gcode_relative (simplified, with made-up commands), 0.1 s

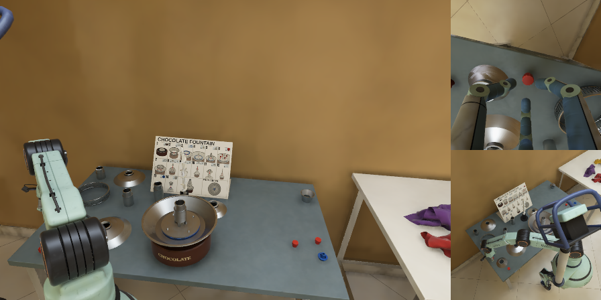R 466 467 65, 0 0 -100, 95 -30 0, 38, tips 0 -27 147, 23 14 146, -23 13 146. Base. Camera -441 -356 913, 88 6 -47, 9 -100 4

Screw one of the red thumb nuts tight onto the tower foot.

G4 P0
